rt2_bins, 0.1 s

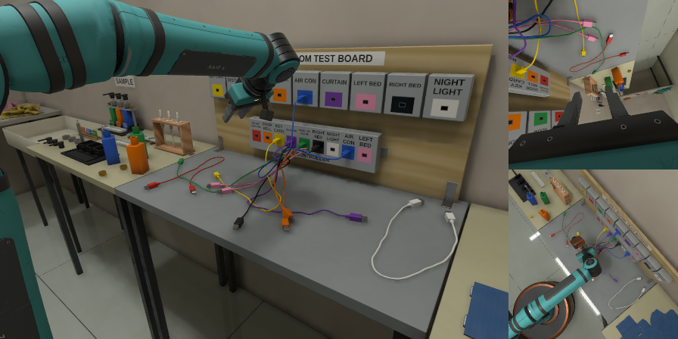R 599 353 250, -11 74 -66, -99 -15 -1, 43. Camera 208 -393 446, 47 79 -39, 85 -53 -5

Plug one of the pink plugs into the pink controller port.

0 124 130 120 128 128 142 156
